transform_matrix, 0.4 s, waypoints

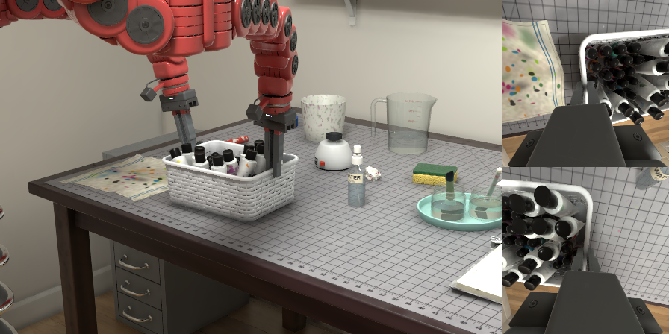R 672 -32 101, 4 9 -99, 8 -99 -9, 7. L 669 217 100, 7 -20 -98, 8 -98 21, 8. Camera -584 -1137 641, 70 65 -30, 68 -74 -2
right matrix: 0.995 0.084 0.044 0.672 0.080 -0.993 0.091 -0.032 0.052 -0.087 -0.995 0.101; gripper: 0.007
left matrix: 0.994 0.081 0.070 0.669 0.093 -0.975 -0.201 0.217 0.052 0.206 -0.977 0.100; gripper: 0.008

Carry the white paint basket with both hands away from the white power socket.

right matrix: 0.995 0.088 0.043 0.670 0.084 -0.992 0.095 -0.033 0.051 -0.091 -0.995 0.097; gripper: 0.000
left matrix: 0.994 0.082 0.069 0.668 0.095 -0.974 -0.205 0.217 0.051 0.211 -0.976 0.096; gripper: 0.000
